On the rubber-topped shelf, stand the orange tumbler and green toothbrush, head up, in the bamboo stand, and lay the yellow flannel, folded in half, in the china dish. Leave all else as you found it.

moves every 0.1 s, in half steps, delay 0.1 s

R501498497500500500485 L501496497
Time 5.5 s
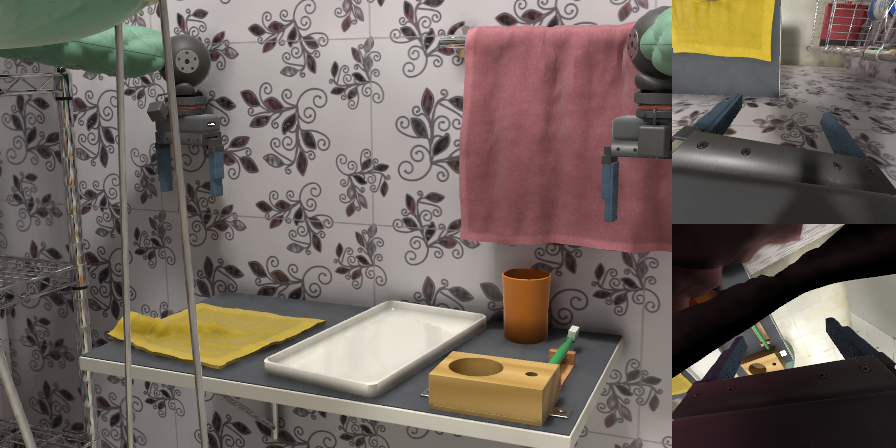C511 R599553519500600500580500441110e592494392 L437555619500600500419500559110e322470573

R490502498503500496500
R476508501508502489500
R457518508517504480500
R442526518524506472500
R431532533528504468500
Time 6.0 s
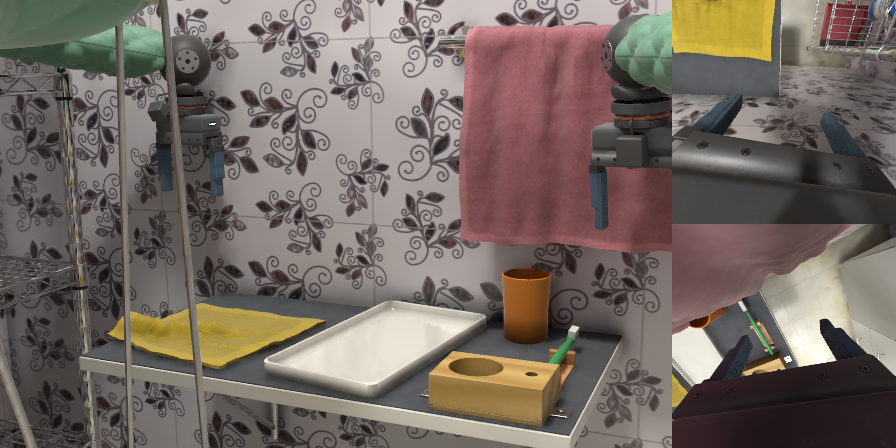C511 R589558522516598512578495438095e589497389 L437555619500600500419500559110e322470573

R432532544530502467500
R434534552534498469500
R439536556536494473500
R442534559537488476500e462542513
R446534557539482480500
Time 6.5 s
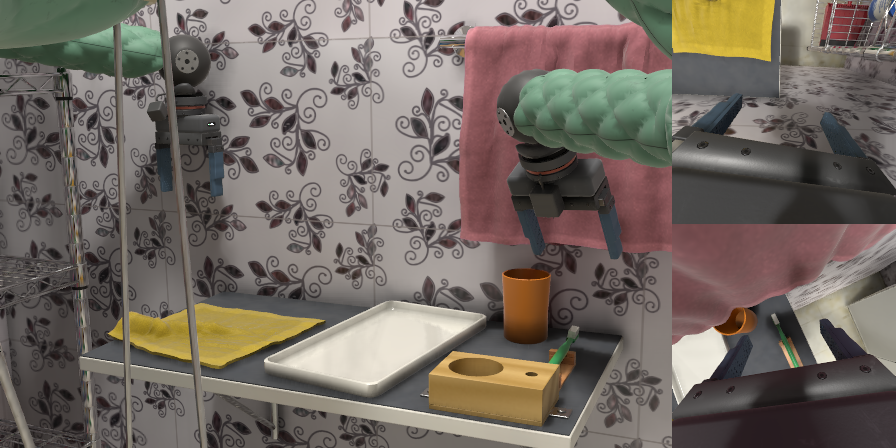C511 R574566535536585538579494439095e578510390 L437555619500600500419500559110e322470573

R450530555537476484500
R450532552534474487500
R463524546531476491500
R474518533521482494500
R487510518513488495500
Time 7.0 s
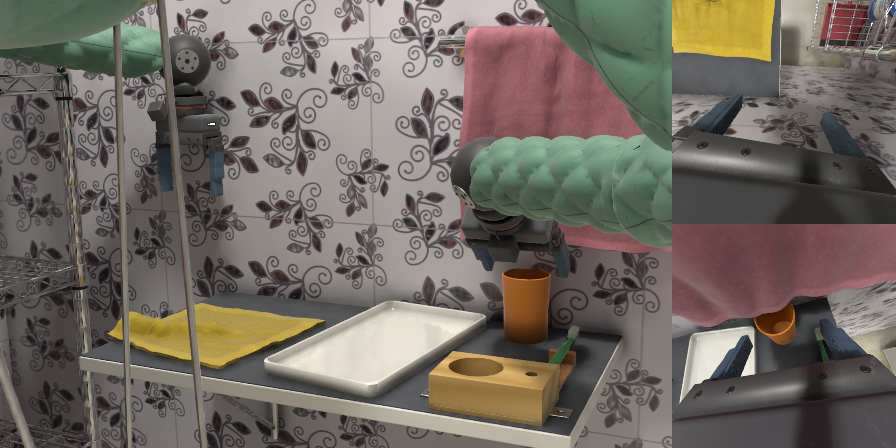C511 R563573548534566566589499455095e570517389 L437555619500600500419500559110e322470573

hold
R500498500
hold
R501496497
hold
hold
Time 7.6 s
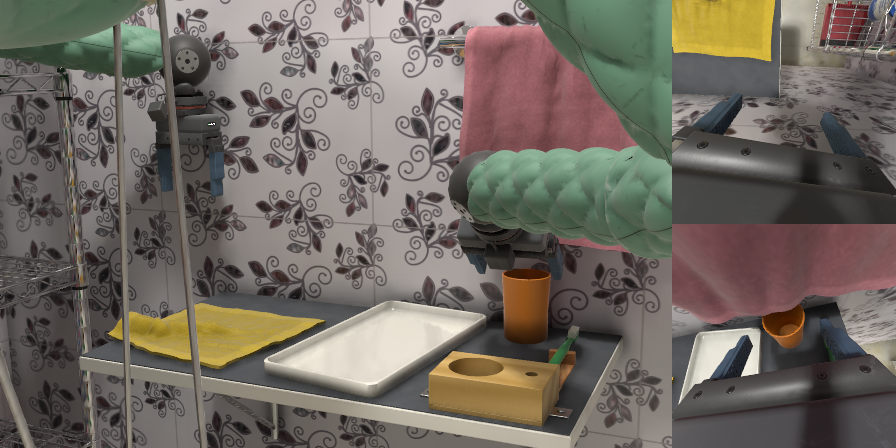C511 R562574549533564569590500457095e570518389 L437555619500600500419500559110e322470573

R502496495
R502494495
hold
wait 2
R506508508e502498521
R510518520501500502500
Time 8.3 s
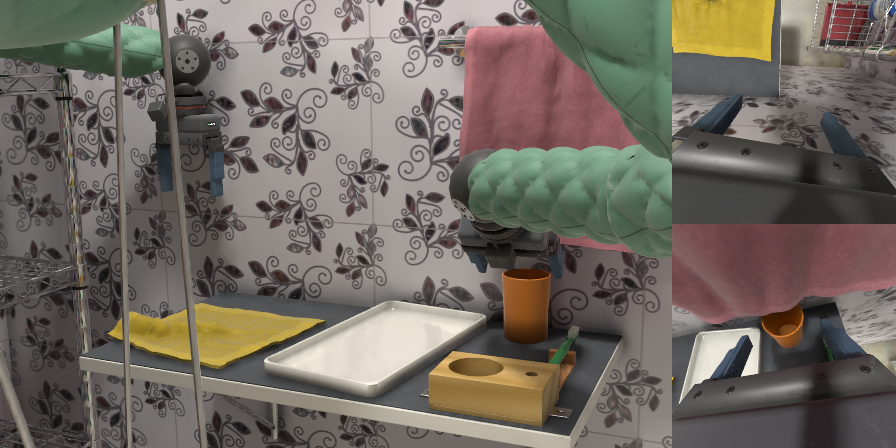C511 R563574550533564569590500457095e570517390 L437555619500600500419500559110e322470573

R516528530
R516536535
R518534536
R516530532
R514524527
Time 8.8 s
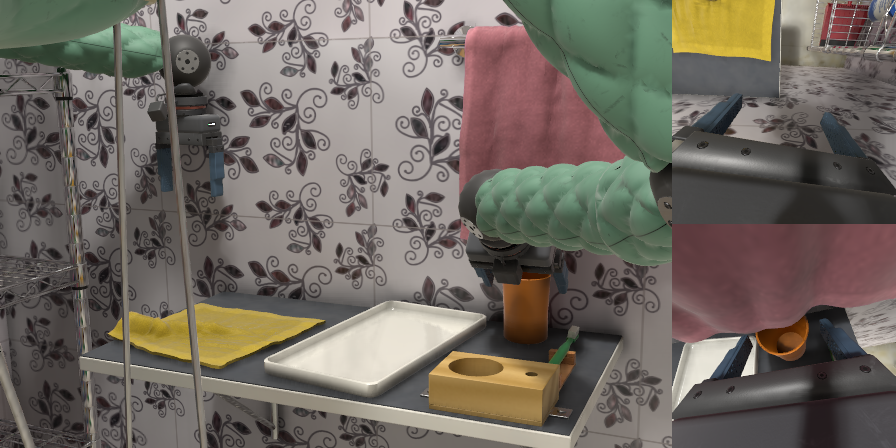C511 R567582558533564569590500457095e567520399 L437555619500600500419500559110e323470573

R510518520
R505510511
hold
hold
R501496497
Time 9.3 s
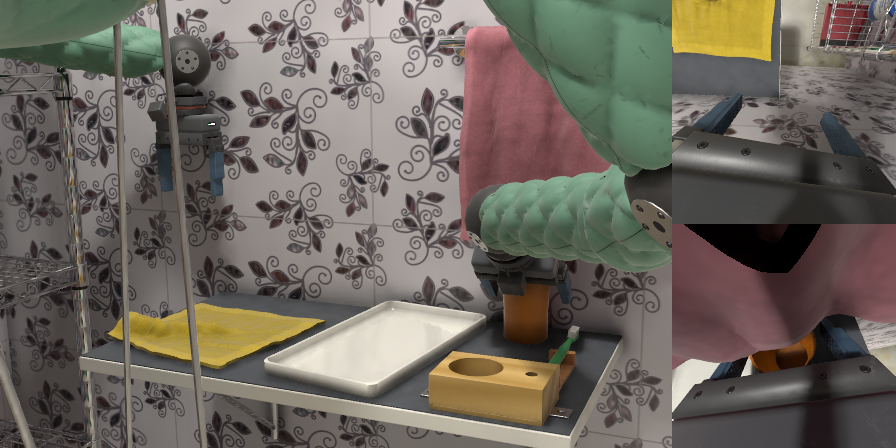C511 R569586562533564569590500457095e566520402 L437555619500600500419500559110e322470573

hold
hold
hold
hold
hold
R501496497500500500469
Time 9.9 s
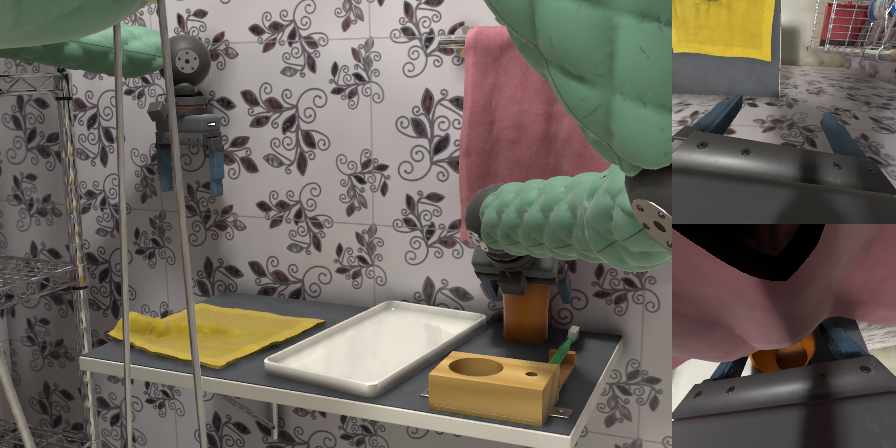C511 R569586562533564569590500457095e566520402 L437555619500600500419500559110e322470573

hold
hold
R499498498
hold
hold
hold
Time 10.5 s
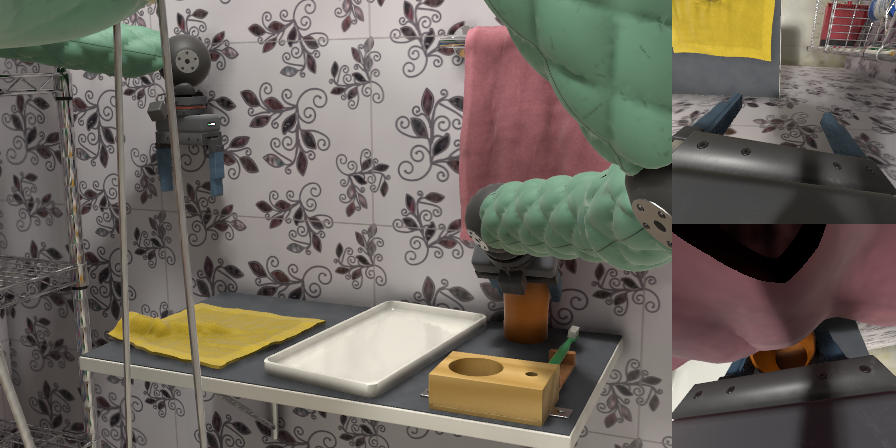C511 R569586562533565569590500457067e566520402 L437555619500600500419500559110e322470573

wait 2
R494488488
R485476472e513490486
R474468446500498500500
R464464422500496500500
R456464406500496500500
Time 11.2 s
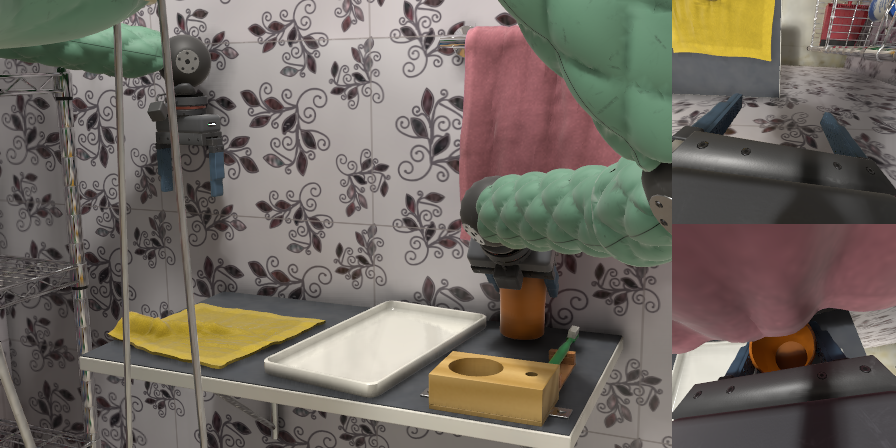C511 R565582555532565569591500458067e569518392 L437555619500600500419500559110e322470573

R455462404500496500500e511486425
R453464405500496500500e512482427
R454468402500496500500e511480425
R452472399500496500500e508478419
R457476398502494499500e506476420
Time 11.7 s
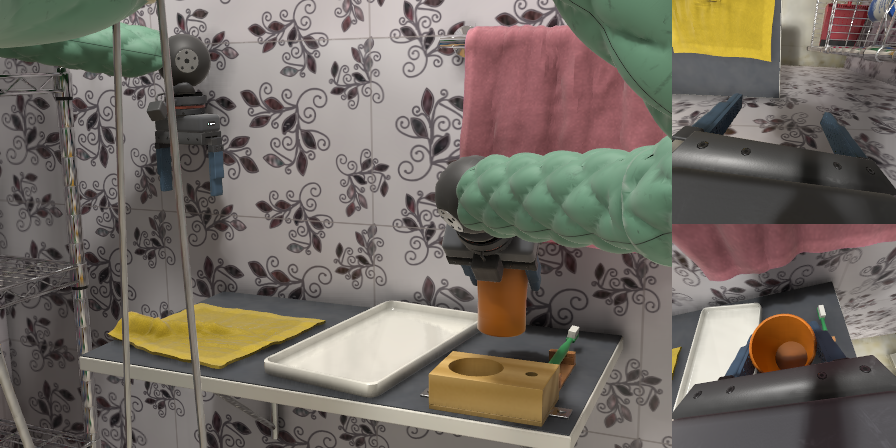C511 R552573529530565570592500461067e571513369 L437555619500600500419500559110e323470573

R458486400e503474422
R461498403501496502500
R469504422500496500500
R479508446500496500500
R489504474
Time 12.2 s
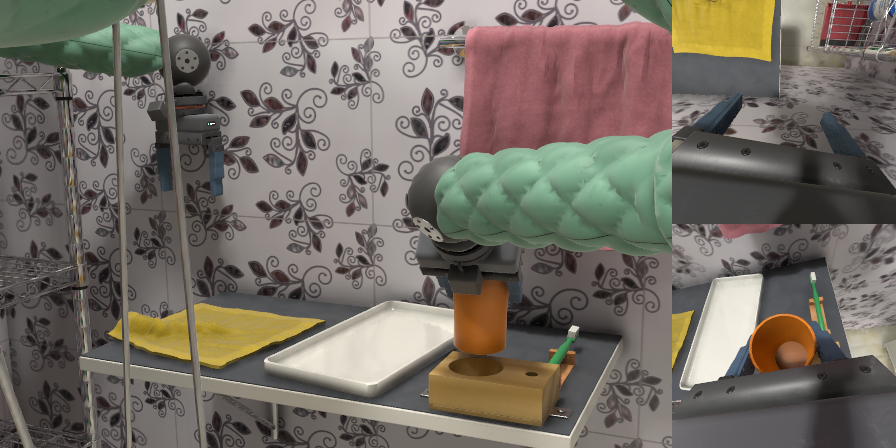C511 R542572506527565572594500465067e571508351 L437555619500600500419500559110e323470573

hold
R502498499
hold
hold
hold
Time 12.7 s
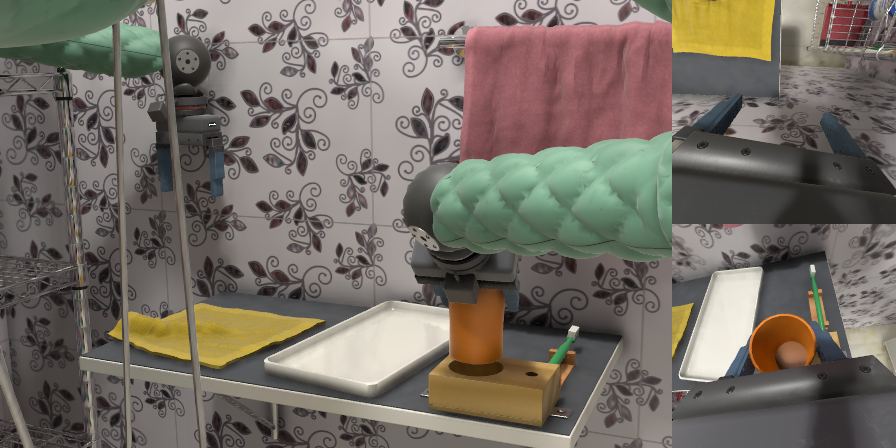C511 R542572505526565571594500465067e570507350 L437555619500600500419500559110e323470573

R498514496
R499532498
R499542498
R501542497498500501500e491516514
R501538497e494514514
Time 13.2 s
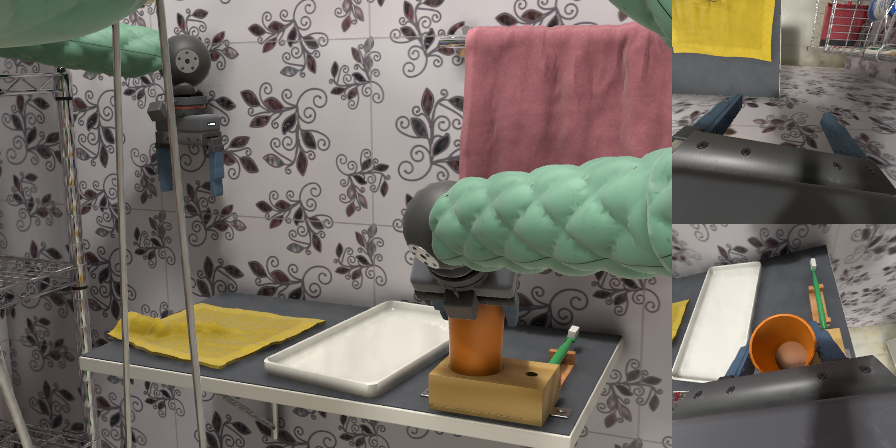C511 R542580505526565571594501465067e568510351 L437555619500600500419500559110e323470573

R501534497e493512513
R498520496e494508510
hold
hold
R501500497500500500500
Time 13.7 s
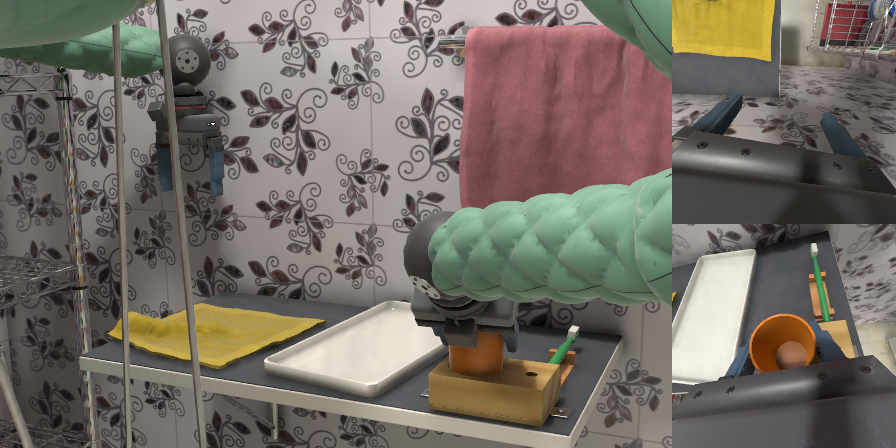C511 R542585505526565571594500465067e566512351 L437555619500600500419500559110e323470573

hold
R501500497500500500527
hold
hold
hold
R498496496
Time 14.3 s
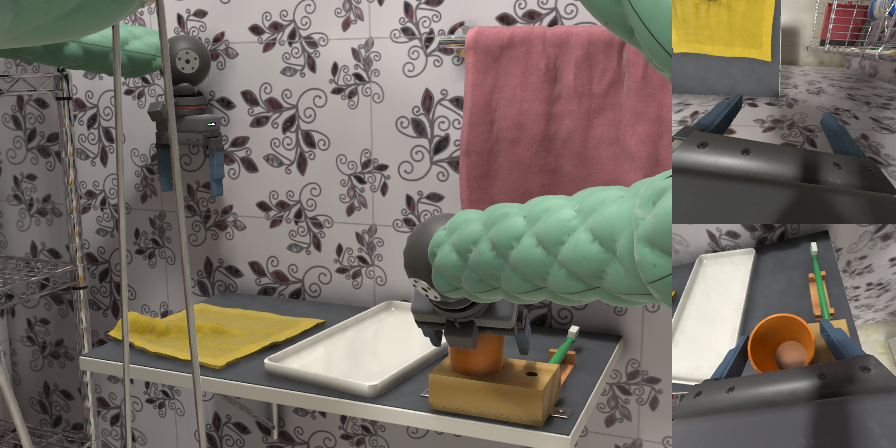C511 R542585505526565571594500465094e566512351 L437555619500600500419500559110e323470573

R496490488
R495484482496500502500
R498486487485502506500
R504494500476504510500
R514500518467504515500
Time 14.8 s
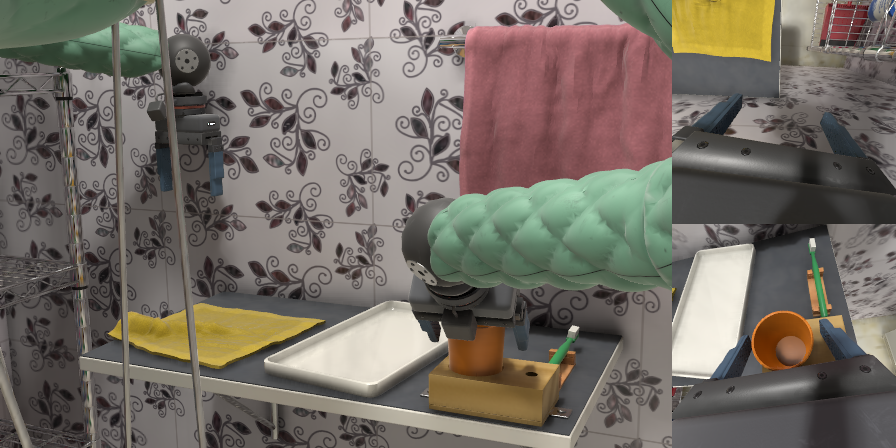C511 R541583503525572564593500464094e570509354 L437555619500600500419500559110e323470573

R524504528461506516500
R532504535459506517500
R536504535460506518500e537490598
R544504534460504518500
R551506530460504518500
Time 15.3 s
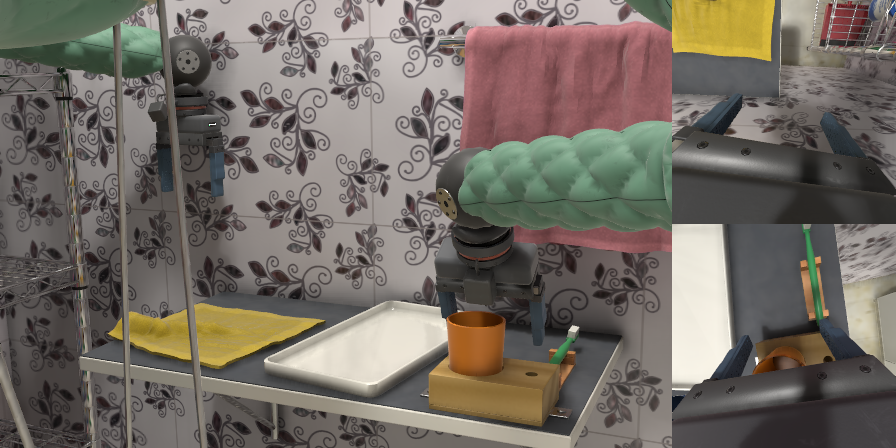C511 R550585512515593534591501459094e579507375 L437555619500600500419500559110e323470573

R554508526458504519500
R556508521460502518500
R559506519462502517500
R555508515465502516500
R545504513471500513500
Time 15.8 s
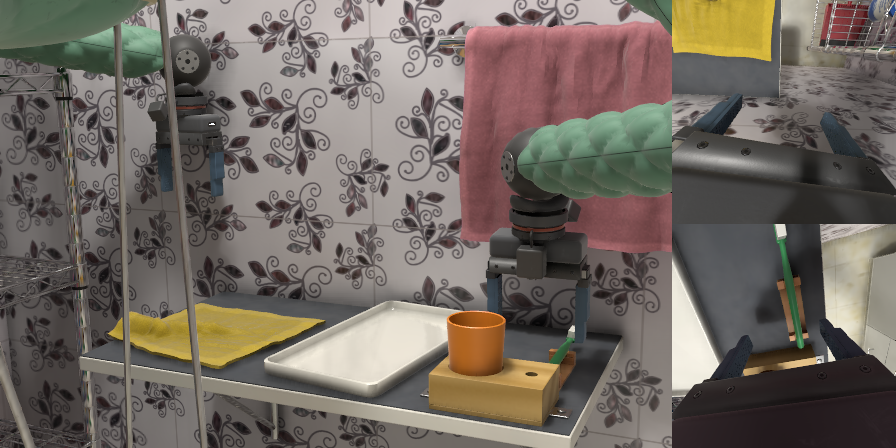C511 R564588518499600500590500457094e583505396 L437555619500600500419500559110e322470573

R531502509480500508500
hold
R505500497496500502500
R500498496
hold
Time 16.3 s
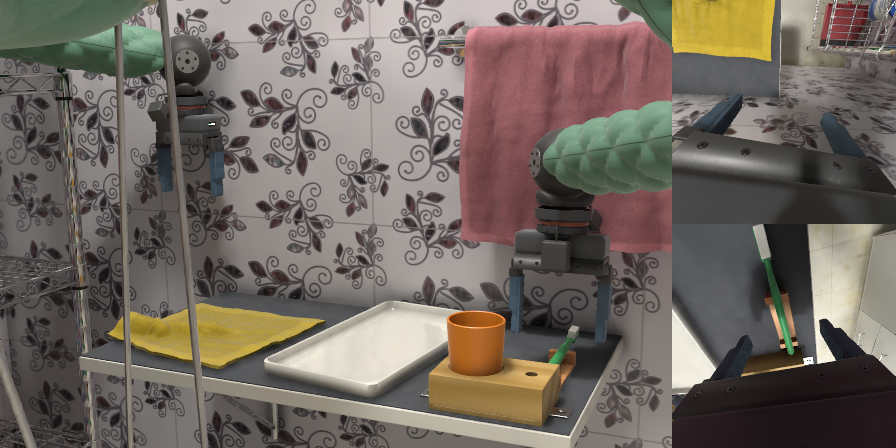C511 R568588520495599490590500457094e583504402 L437555619500600500419500559110e322470573

hold
hold
R500500500
R500500500
hold
R499498498
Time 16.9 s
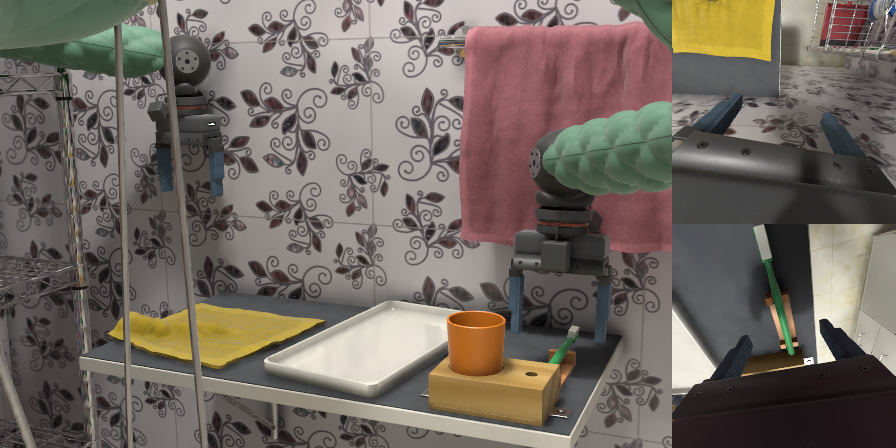C511 R568589520495599490590500457094e583504402 L437555619500600500419500559110e322470573

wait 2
R502510499502500499460
R503522501502500499460
R503530501500502500460
R504532498500502500460
R501530497
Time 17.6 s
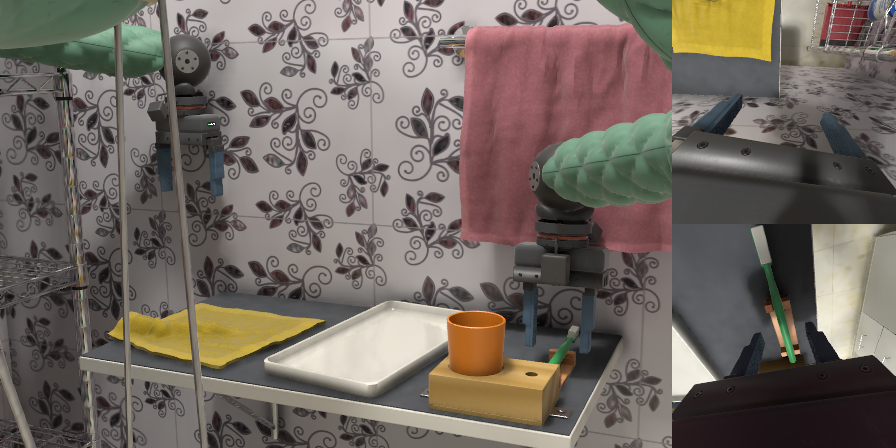C511 R569596520495599490590500456042e581506404 L437555619500600500419500559110e322470573

R501526497
R501512497
R501502497
R501498497
hold
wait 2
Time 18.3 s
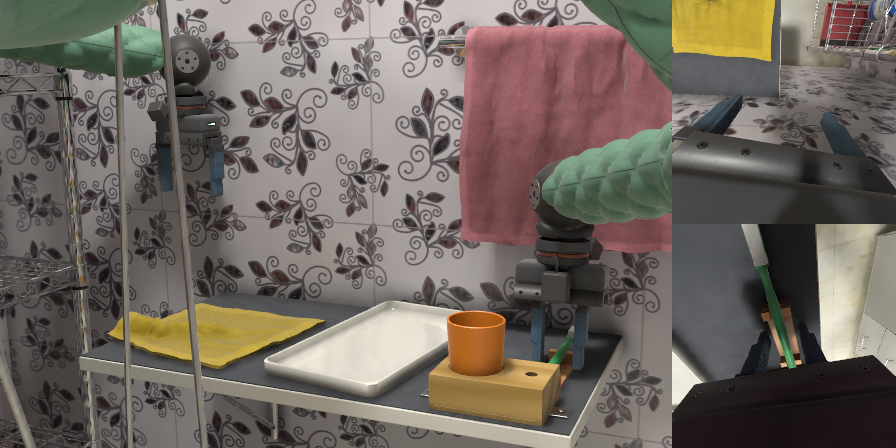C511 R569598520495599490590500456039e580508404 L437555619500600500419500559110e322470573

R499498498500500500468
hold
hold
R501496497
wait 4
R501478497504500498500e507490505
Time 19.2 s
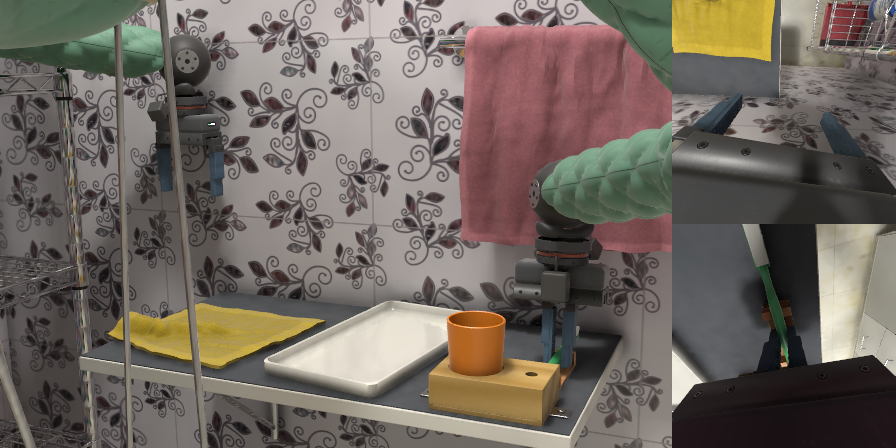C511 R569598520495599490590500457011e580508404 L437555619500600500419500559110e322470573

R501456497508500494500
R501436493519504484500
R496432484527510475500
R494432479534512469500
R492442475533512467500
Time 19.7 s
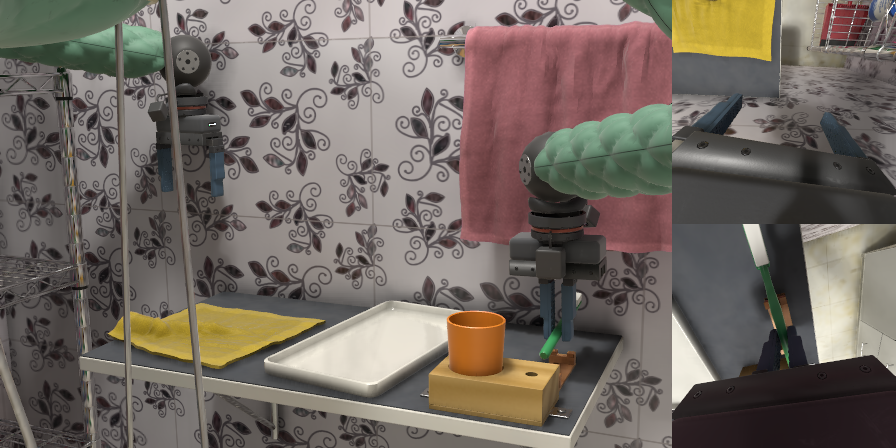C511 R568584518512599508587493451011e584503391 L437555619500600500419500559110e322470573

R492452471533514467504
R492458471533514467500
R491462469533514467500
R490466467535512468500e487508448
R490470467538508469500e484508447
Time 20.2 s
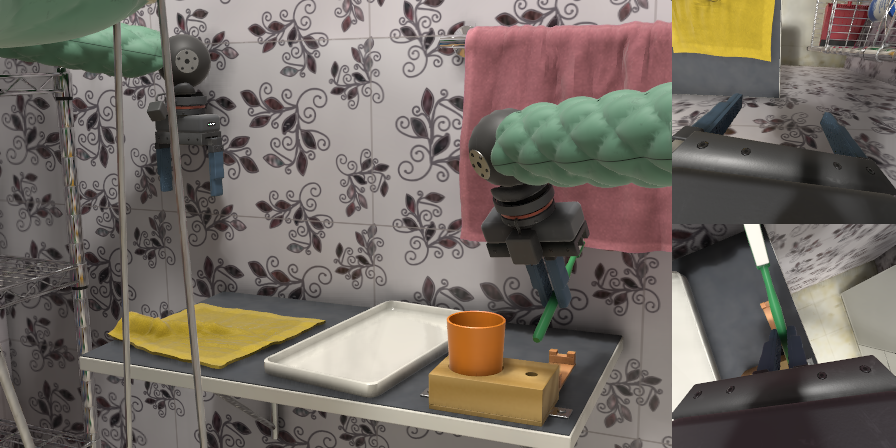C511 R566574512539587530578486439011e582503375 L437555619500600500419500559110e322470573

R487474466539506471500e479510446
R484480465540502473500e473512444
R485486467541498475500e473510444
R486490469541494475500e474508446
R484494470542492476500e474508448
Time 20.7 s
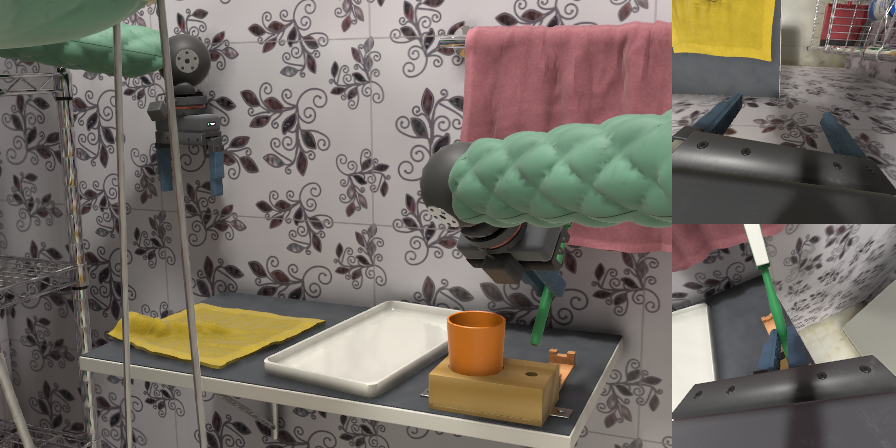C511 R562568504558560556573491433011e576505358 L437555619500600500419500559110e323470573

R483496471540488477500e475506452
R484498472538484478500e478504457
R481500472538482478500e481502463
R482502473537482481500
R484502477528484485500
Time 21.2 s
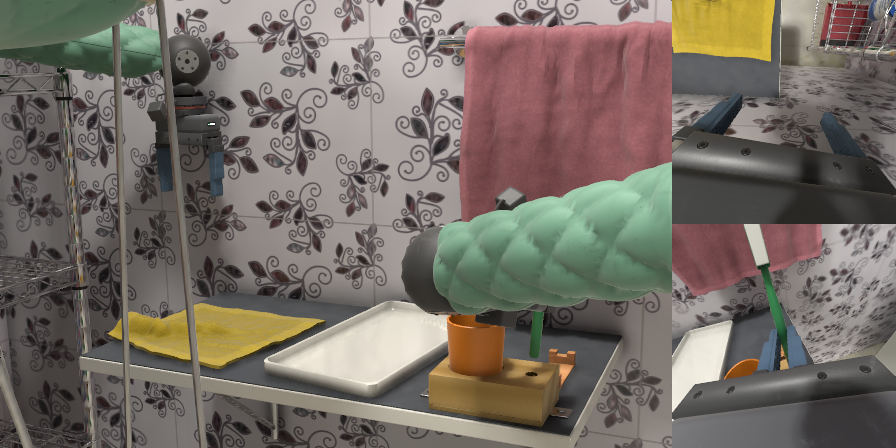C511 R558568497558524578580499441011e571505346 L437555619500600500419500559110e323470573

R489500483519488488500
R495498491510494493500
hold
hold
hold
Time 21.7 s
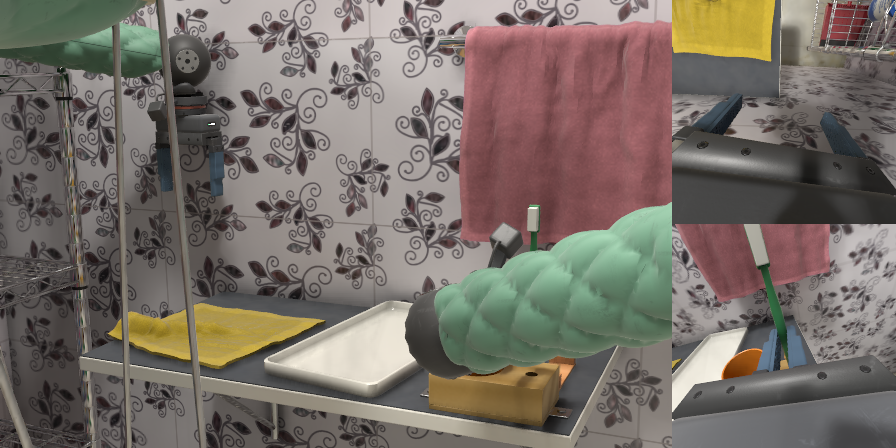C511 R556569494553511584584500446011e570505344 L437555619500600500419500559110e323470573

R501508497504500498500
R502520495505500497500
R500528496
R501528497
R499530498
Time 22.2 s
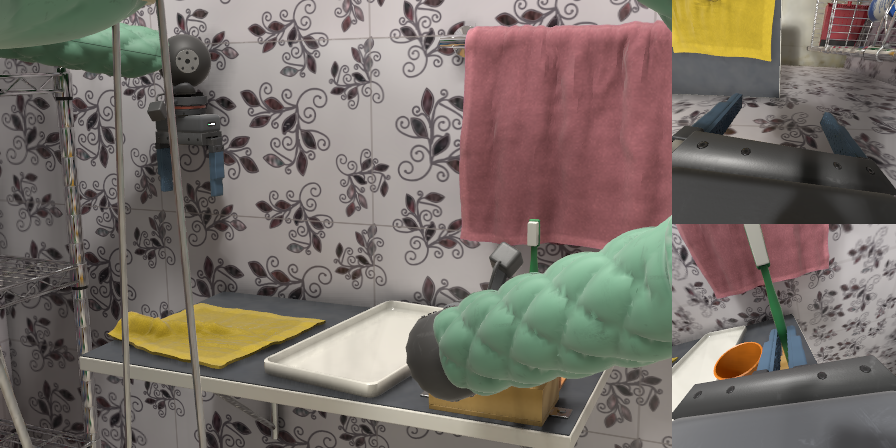C511 R556574494553508584584500446011e568508345 L437555619500600500419500559110e323470573

R501530497
R501528497e495512516
R501524497
R499512498
hold
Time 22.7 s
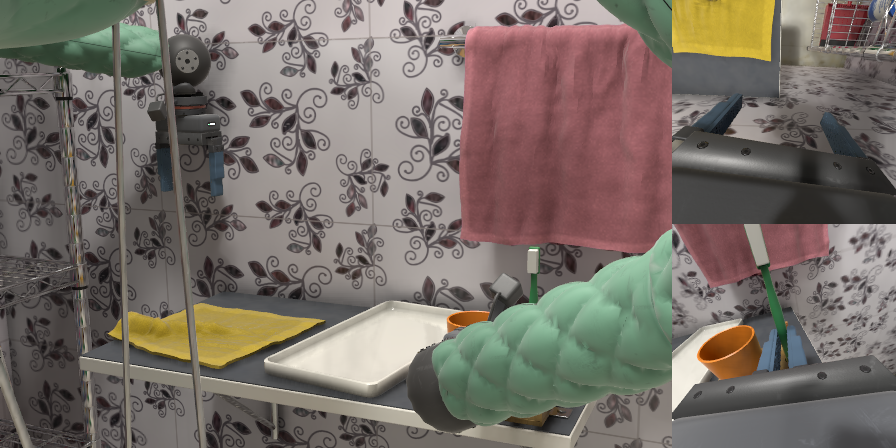C511 R556581494553508584584500446011e566511347 L437555619500600500419500559110e323470573

hold
R501498497
R501498497502500499523 L498496496500500500460
L499496498500500500460
L501496497500500500460
L501496497500500500460
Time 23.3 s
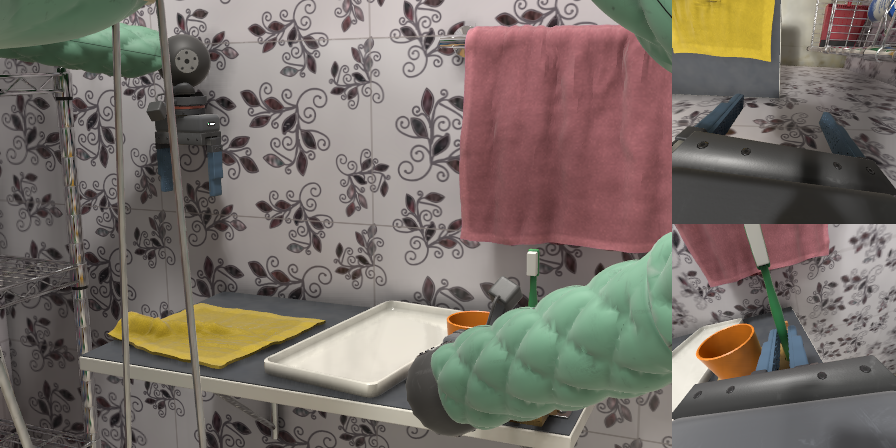C511 R556581494553508584584500446034e566511348 L437555619500600500419500559074e323470573

L501496497500500500474
hold
R497498495499500503500 L502496495501502502500
R487498480497500504500 L507488483500512504500
R473498464492500506500 L518478469497526511500
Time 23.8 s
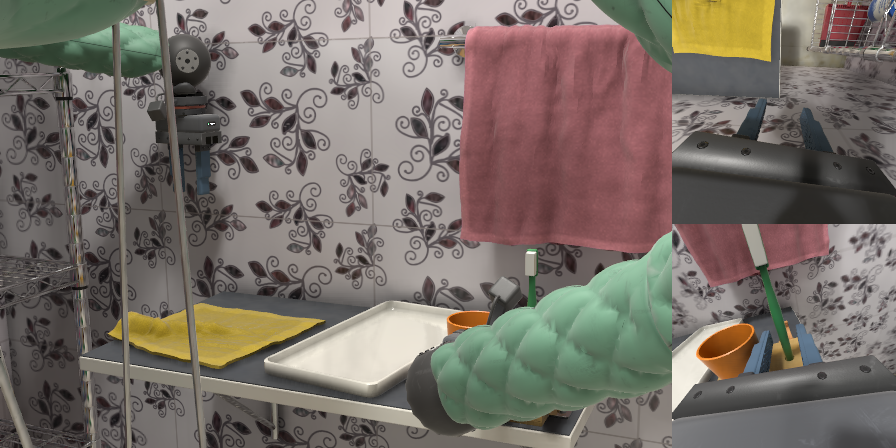C511 R555581494553509584584500446034e566510346 L437555619499600500420500560048e323470573

R447502458480502513500 L529468456496544518500
R427504463469502523500e499492485 L539464449496558522500
R408510482463504528500e496508505 L544466450498564526500
R400510506461504529500e485526528 L548472457499566525500
R392512526461504529500e475546547 L551478463501568524500
